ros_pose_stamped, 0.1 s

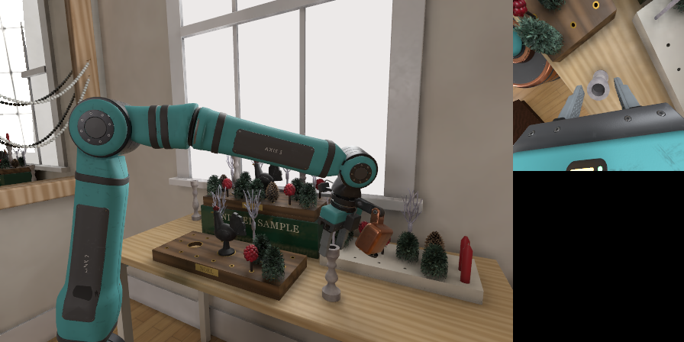R 496 -427 139, 7 25 -97, 97 -26 0, 56. Camera -162 -694 445, 78 60 -15, 61 -79 -2
pose: {position: {x: 0.4961, y: -0.4270, z: 0.1393}, orientation: {x: -0.786, y: -0.604, z: -0.103, w: 0.079}}
gripper: {position: 0.0556}

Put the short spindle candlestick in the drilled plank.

pose: {position: {x: 0.4963, y: -0.4272, z: 0.1318}, orientation: {x: -0.786, y: -0.604, z: -0.104, w: 0.078}}
